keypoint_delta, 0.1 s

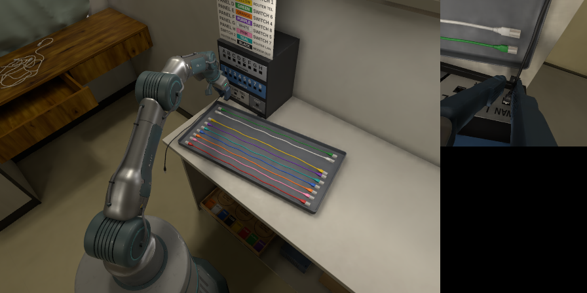R -62 870 1038, 22 93 29, -74 -3 67, 16. Base. Camera 1681, -7 77 64, 100 9 0

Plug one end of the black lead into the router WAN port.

R495482495 B500500500
